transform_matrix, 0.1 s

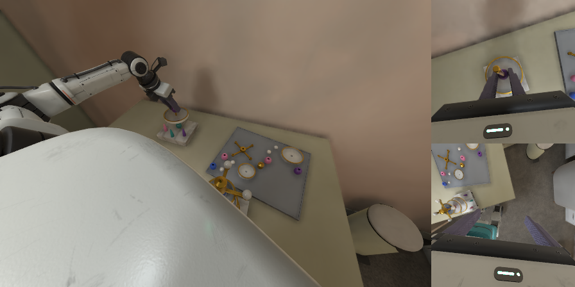R 325 -181 474, 0 0 -100, 0 -100 0, 128. L 403 607 156, 43 12 -90, 27 -96 0, 30. Base. Head 45 49. Camera 125 55 563, 47 46 -75, 70 -71 0
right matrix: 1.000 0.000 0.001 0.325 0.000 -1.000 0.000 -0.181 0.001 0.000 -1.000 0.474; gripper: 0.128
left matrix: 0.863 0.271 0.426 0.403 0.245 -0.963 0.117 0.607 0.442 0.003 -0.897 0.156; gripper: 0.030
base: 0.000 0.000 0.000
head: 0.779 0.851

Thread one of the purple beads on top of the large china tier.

right matrix: 1.000 0.000 0.000 0.325 0.000 -1.000 0.000 -0.181 0.000 0.000 -1.000 0.474
left matrix: 0.864 0.272 0.423 0.403 0.244 -0.962 0.120 0.607 0.440 -0.001 -0.898 0.138; gripper: 0.023
